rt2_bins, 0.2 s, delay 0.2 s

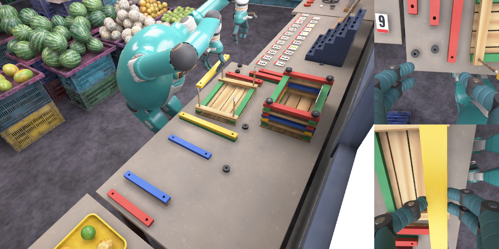R 355 -18 985, 0 0 -100, -100 7 0, 22, tips 0 -19 144, 12 20 146, -12 20 146. L 394 254 1020, 0 0 -100, -15 -99 0, 61, tips 0 40 145, 12 -39 147, -12 -39 147. Base. Camera 745 -940 1585, -39 61 -69, 89 45 -10

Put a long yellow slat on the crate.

0 125 128 125 128 128 128 241 128 128 128 128 128 128 128 128 128 128 128 128 128 128 128 130 128 128 128 128 128 128 128 128 128 128 128 128
